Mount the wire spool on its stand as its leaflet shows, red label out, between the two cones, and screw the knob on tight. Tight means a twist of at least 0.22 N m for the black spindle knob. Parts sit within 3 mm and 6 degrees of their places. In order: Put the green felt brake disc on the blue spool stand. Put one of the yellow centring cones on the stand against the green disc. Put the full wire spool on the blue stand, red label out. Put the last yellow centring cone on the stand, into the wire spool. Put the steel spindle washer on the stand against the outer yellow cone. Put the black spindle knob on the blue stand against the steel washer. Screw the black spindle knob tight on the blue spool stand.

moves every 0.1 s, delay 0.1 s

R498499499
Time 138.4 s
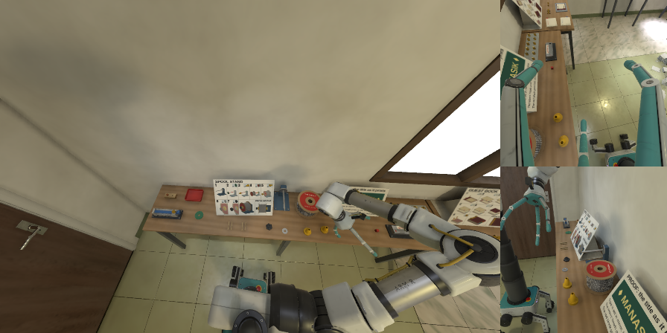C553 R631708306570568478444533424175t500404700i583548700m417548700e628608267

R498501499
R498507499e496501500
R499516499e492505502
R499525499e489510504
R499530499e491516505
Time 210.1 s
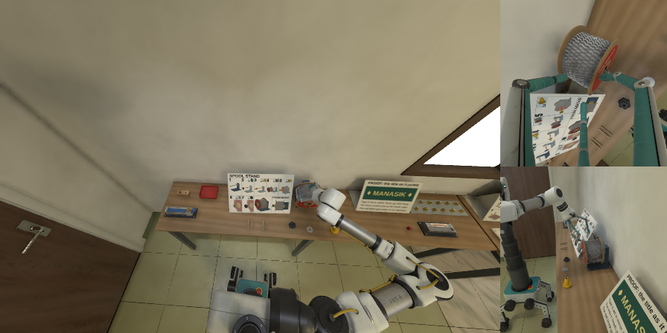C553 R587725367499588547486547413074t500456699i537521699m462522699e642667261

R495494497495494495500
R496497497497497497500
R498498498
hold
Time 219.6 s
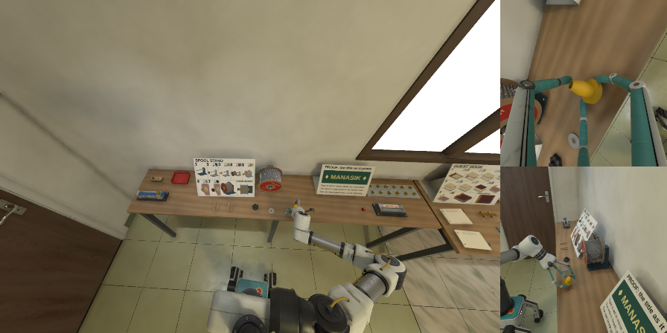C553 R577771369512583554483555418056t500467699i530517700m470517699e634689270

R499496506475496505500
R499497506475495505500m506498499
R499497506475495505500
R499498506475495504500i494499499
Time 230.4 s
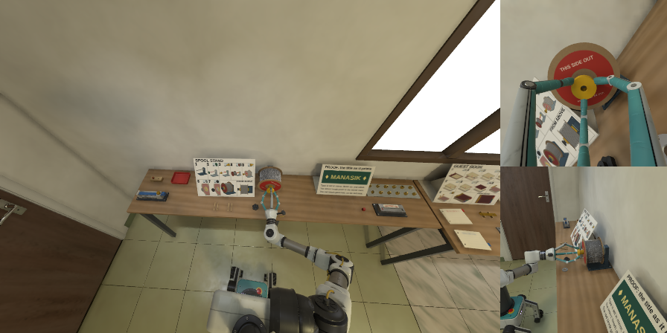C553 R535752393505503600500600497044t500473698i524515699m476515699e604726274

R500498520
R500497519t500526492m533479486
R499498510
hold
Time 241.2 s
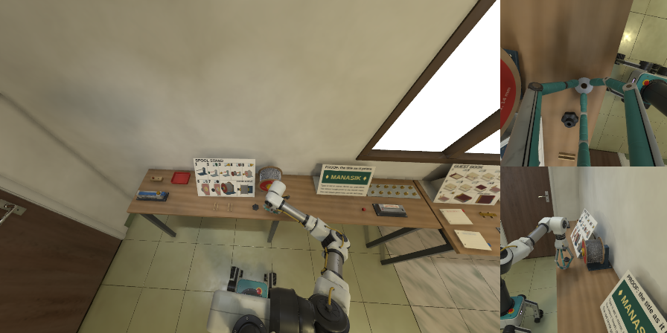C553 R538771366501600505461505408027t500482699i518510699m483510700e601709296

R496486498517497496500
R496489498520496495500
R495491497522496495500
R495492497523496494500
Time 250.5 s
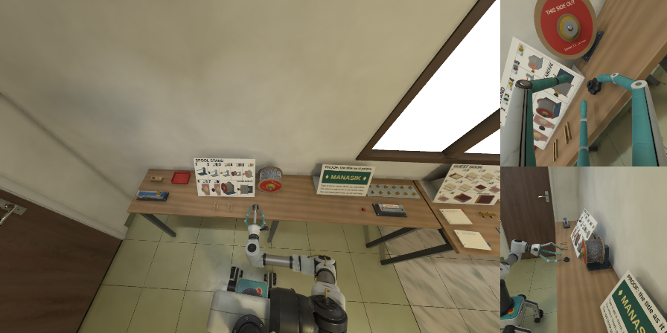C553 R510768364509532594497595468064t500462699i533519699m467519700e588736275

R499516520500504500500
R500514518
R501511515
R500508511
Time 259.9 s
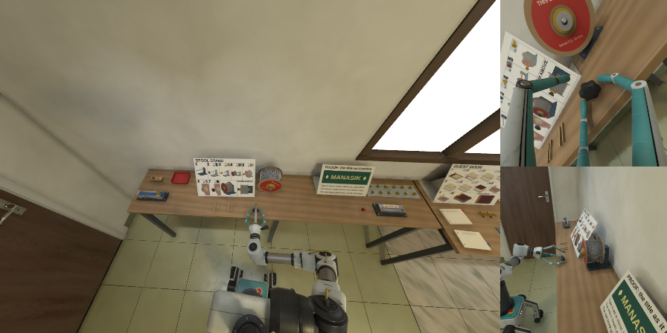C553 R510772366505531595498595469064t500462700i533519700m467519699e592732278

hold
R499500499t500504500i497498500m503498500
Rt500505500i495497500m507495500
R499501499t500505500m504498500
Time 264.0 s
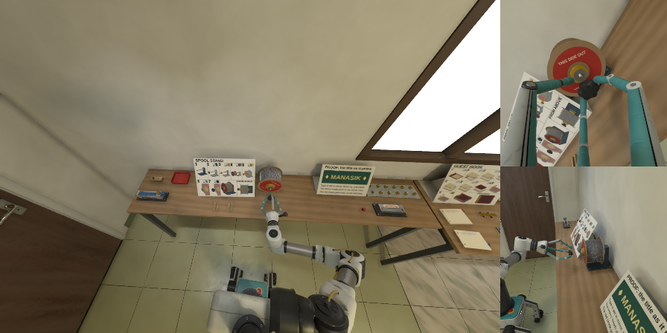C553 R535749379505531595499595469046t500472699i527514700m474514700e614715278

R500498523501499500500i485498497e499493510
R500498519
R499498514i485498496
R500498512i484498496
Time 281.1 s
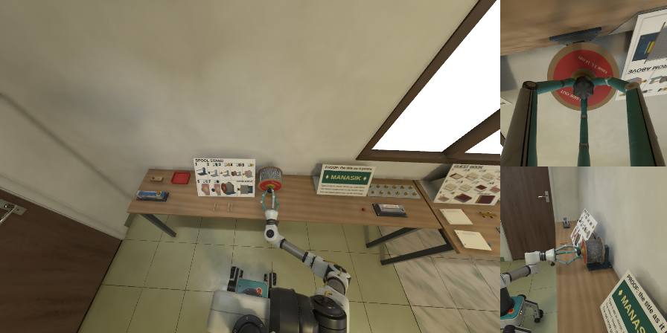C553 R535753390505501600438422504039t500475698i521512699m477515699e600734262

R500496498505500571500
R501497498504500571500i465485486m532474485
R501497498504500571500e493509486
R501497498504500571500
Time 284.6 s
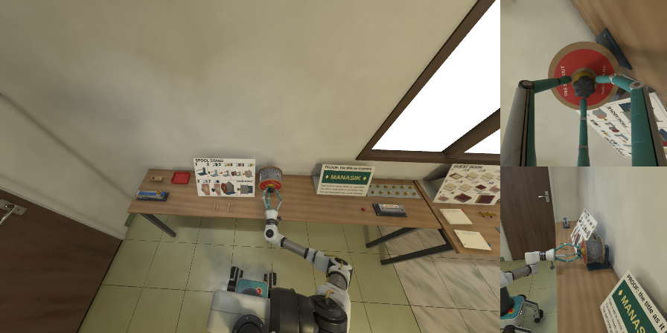C553 R535752390505500600415552504056t500465700i530517699m470517699e604727273

R499499499496500429500e505486516
R499499499496500429500
R499498500496500429500
R499499500496500429500e504485517
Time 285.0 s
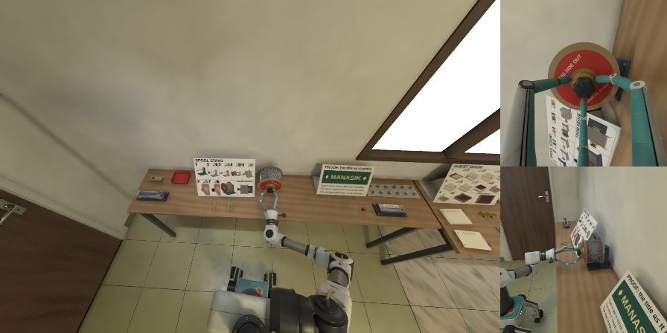C553 R535752390505500600478597501056t500465700i530517699m470517699e605723277

R499498499496500428500
R499499499496500428500
R499499499496500428500e502483518
R499499499496500429500
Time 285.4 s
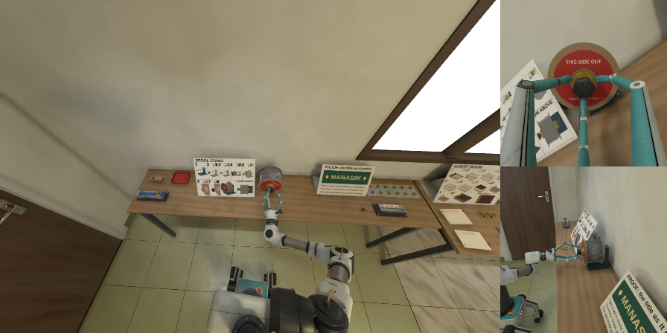C553 R536752390505500600554584497056t500465700i530517699m470517699e606718283

R499498499496500429500
R499499499496500429500e501482519
R499499499496500429500
R498499500496500432500
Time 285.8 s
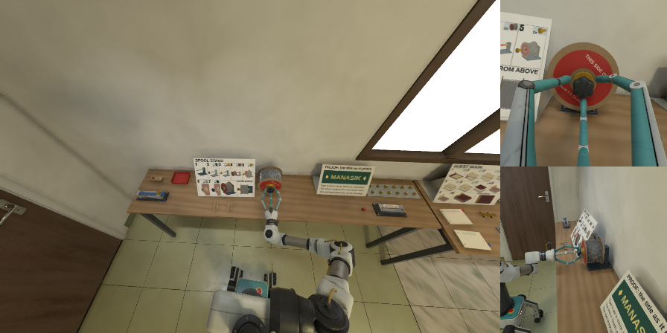C553 R535752390505500600598521495056t500465700i530517699m470517699e606713289

R499499500497500450500
hold
hold
hold
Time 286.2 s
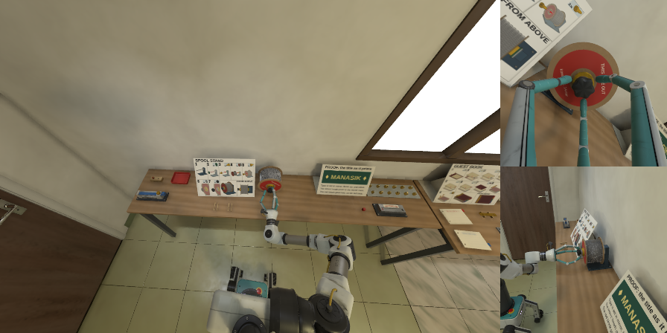C553 R535752390505500600595469495056t500465700i530517699m470517699e606710292

hold
hold
Rt500506499i496498500m505498500
R499498499500500501500t500511499i491495500m509495500
R499499499500500502500t500507499i492495499m508496499
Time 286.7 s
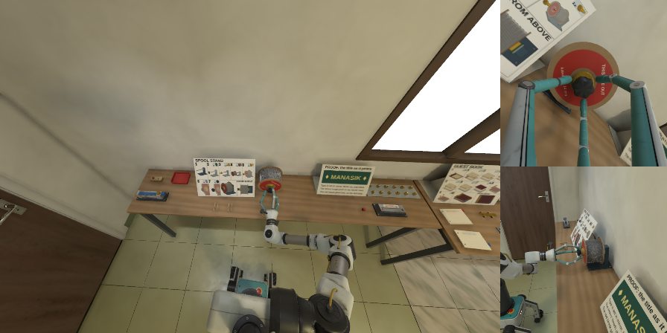C553 R535752390505500600595468495050t500469699i528516699m473516699e606710292

R499499499501500503500t500499500i500500501m500500501
R499499499501500503500t500505499i495497499m506496499
R499499499501500506500t500516496i481489494m519488494
R499498499501500524500t500526492i468482487m531481487
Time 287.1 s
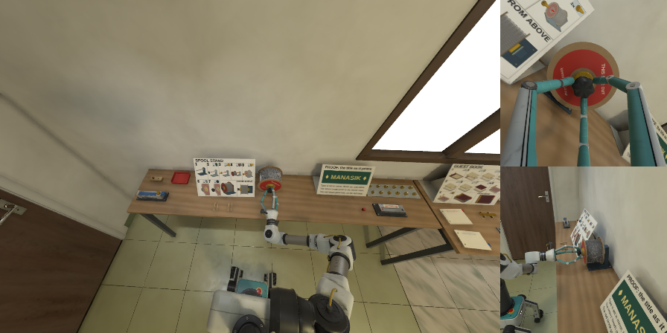C553 R535752390505500600595471495041t500473699i523513699m477514700e606710291

R499498499502500544500t500528491i466481486m534480485e502509489
R499498499503500560500t500527491
R499498499504500567500
R499498498504500570500e501515482
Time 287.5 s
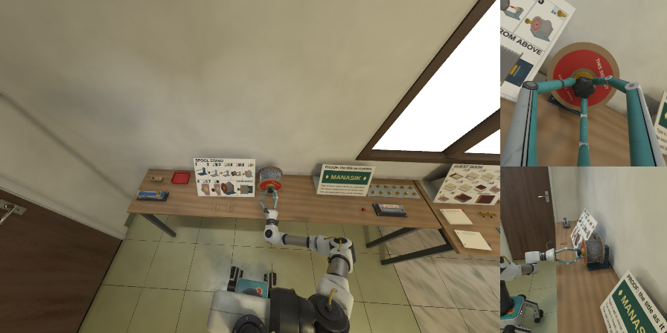C553 R535752390505500600598518495038t500475698i522513699m478514699e606714287

R499498498505500571500t500526492
R499498498505500571500
R499499498504500571500e500514483
R499498498504500571500
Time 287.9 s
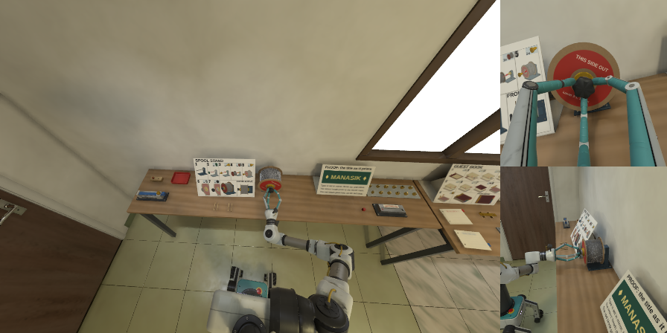C553 R535752390505500600557582497038t500475698i522513699m478514699e606719281

R499498498504500571500
R499498498504500571500e498513484
R499498498505500571500
R499498498505500571500t500525492m533478485
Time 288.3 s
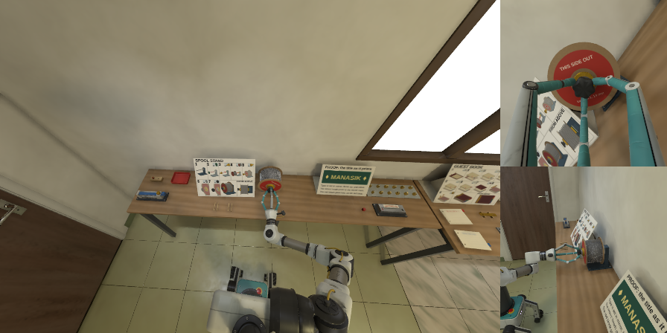C553 R535752390505501600481598500038t500475698i522513699m478514699e605724276

R499498498504500571500e497512484
R499498498504500571500
R499498498504500571500
R499498498504500571500e495512485
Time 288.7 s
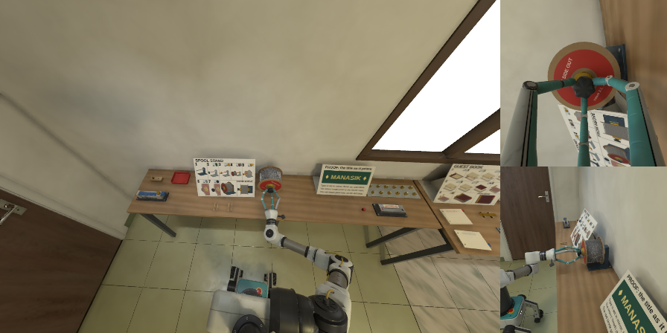C553 R536752390505501600417556504038t500475698i522513699m478514699e604728271

R499498498504500571500
R499498498504500571500e495510487
R499498498504501571500
R499498498504501571500i465482486m532478486
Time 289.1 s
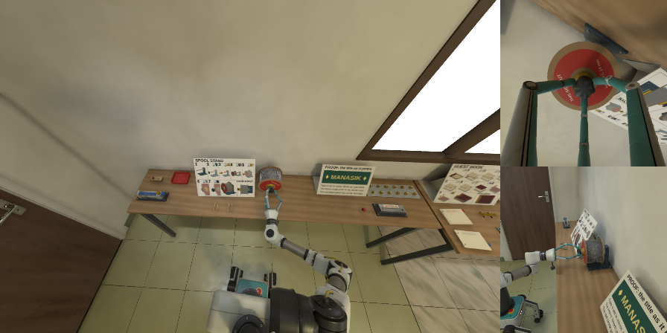C553 R535752390505501600402480505038t500475698i523513699m479514699e602732266

R499498498505500571500e493510486
R499498498505500571500
R499498498505500571500
R499498498504500571500e493509487
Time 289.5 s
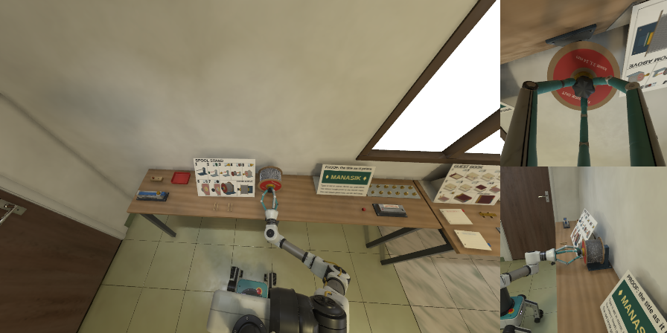C553 R535752390505500600446416503038t500475698i522513699m479514699e599735261

R499498498504500571500
R499498498504500572500e493508488
R499498498504500572500
R499498498504500571500
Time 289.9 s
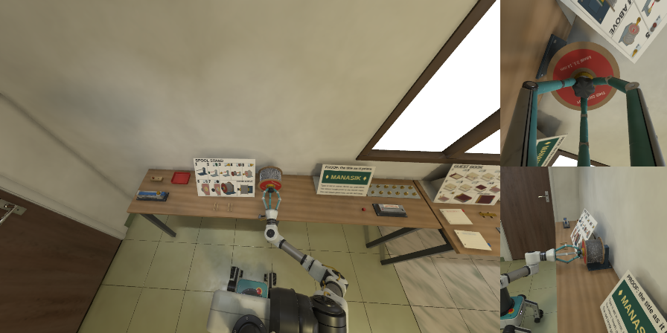C553 R536752390505500600522402499038t500475698i522513699m478513699e596738257

R499498498504500567500e492508489
R499498498503500549500
R499498498502500528500
hold
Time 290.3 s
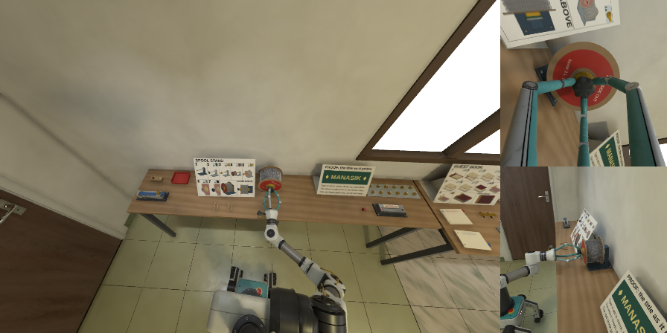C553 R536752390505500600578437496038t500475698i522513699m478513699e594741254

hold
hold
hold
hold
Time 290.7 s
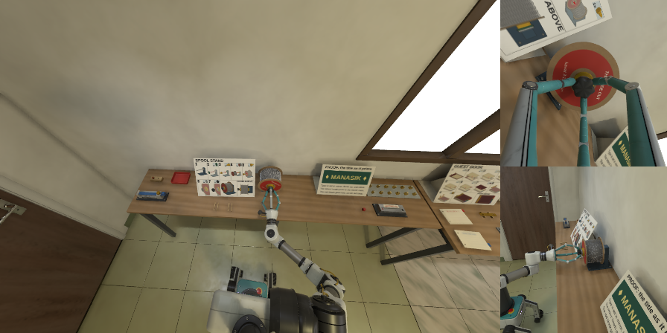C553 R536752390505500600582442496039t500474698i522513699m478513699e594741254

Rt500513496i482491494m517489494
R499498498500500498500t500501500i500500501m500500501
R499498498500500497500t500499500i501500500m499500500
R499498499499500493500t500499500i501501500m499501500
R499498500499500476500t500499499i501501499m499501499
R499499500498500456500t500499500i502501500m499502500e507493508
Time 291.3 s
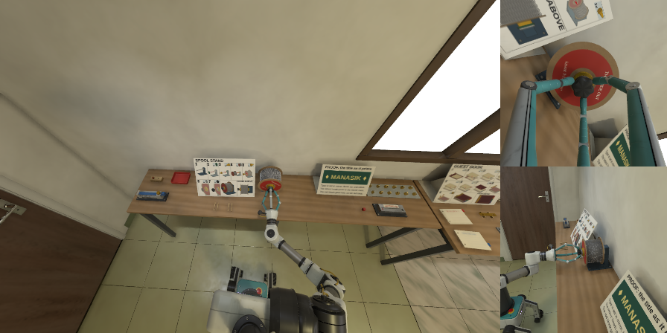C553 R536752390505500600576435496044t500471698i523514699m475514699e594740255

R499499500497500440500t500494500i506503500m495504500
R499498500496500432500t500493501i506503500m495503500e511490513
R498499499496500430500t500495501
R499498499496500429500t500500501e511489514
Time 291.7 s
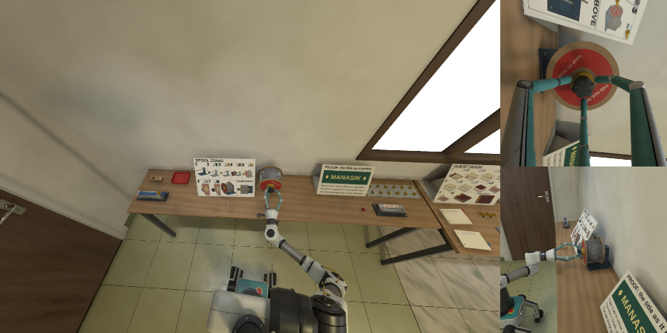C553 R536752391505500600517401499057t500464699i530517699m470517699e597738259

R499499499496500429500
R499498499496501428500t500501500e510489515
R499499499496500428500
R499499499496500428500
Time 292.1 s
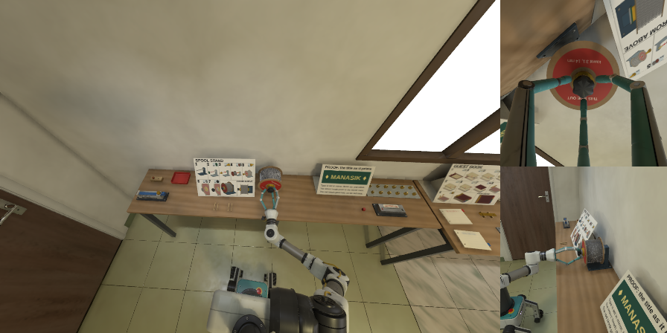C553 R535752391505500600441419503057t500465700i530517699m470517699e600735263

R499499499496500429500e509488514
R499499499496500429500
R499499500496501429500
R499499500496500428500e507487516
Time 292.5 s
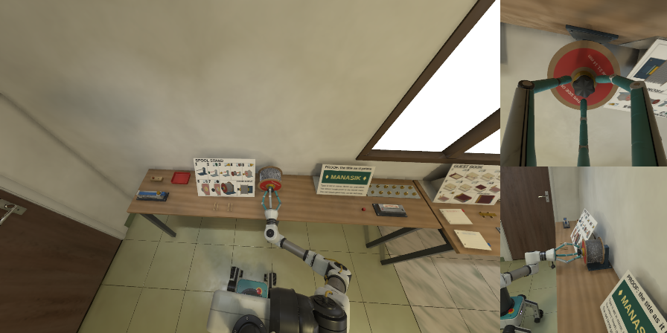C553 R535752390505500600401485505057t500465700i530517699m470517699e602731267

R499499499496500428500
R499499499496500428500
R499499499496500429500e506487516
R499499500496500429500
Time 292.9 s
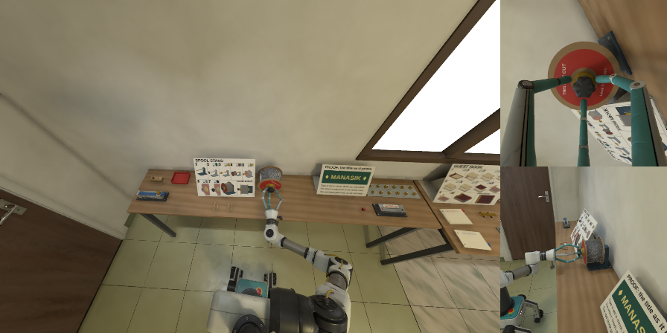C553 R535752390505501600420560504057t500465700i530517699m470517699e604727272

R499498500496500429500
R499499499496500429500e505485517
R499499499496500428500
R499499499497500428500
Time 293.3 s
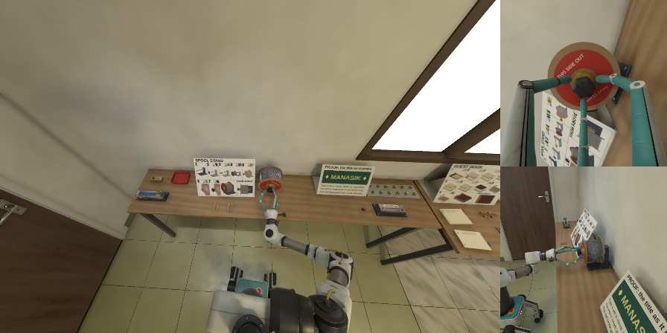C553 R535752390505500600487599500057t500465700i530517699m470517699e605723278

R499499499496500428500e504485517
R499499499496500429500
R499498500496500429500
R499498500496500429500e502483518
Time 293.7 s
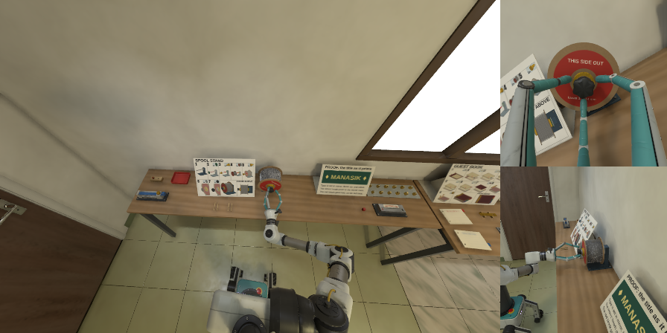C553 R535752390505500600562578497057t500465700i530517699m470517699e606718283

R499498499496500429500
R499499499496500429500
R499499499496500428500e500481519
R499499499496500432500
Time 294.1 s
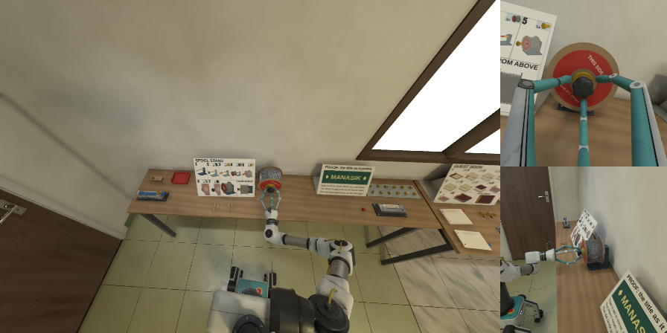C553 R535752390505500600599511495057t500465700i530517699m470517699e606713289

R499499499497500450500
R499499499
hold
hold
